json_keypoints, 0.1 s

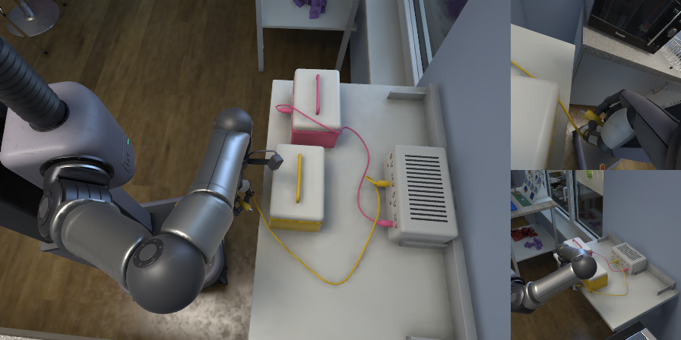R 358 -150 46, 34 -9 -94, -75 -63 -21, 2, tips 14 29 89, 15 48 91, 6 38 52, -8 36 47. Base. Camera 368 -395 746, 4 42 -91, 99 -17 -4
{"arm": {"points": [318.0, -139.5, 158.7, 366.7, -143.5, 48.5, 350.3, -157.3, 44.0], "thumb": [14.4, 28.5, 89.2], "index": [15.4, 48.0, 91.0], "middle": [5.7, 38.0, 52.3], "ring": [-8.2, 35.6, 46.6]}, "base": [0.0, 0.0, 0.000]}

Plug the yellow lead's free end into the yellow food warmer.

{"arm": {"points": [330.4, -107.8, 151.8, 376.3, -109.7, 40.5, 366.5, -127.0, 38.5], "thumb": [17.7, 48.4, 76.8], "index": [20.4, 28.0, 76.0], "middle": [5.7, 37.5, 52.6], "ring": [-8.2, 35.2, 47.0]}}
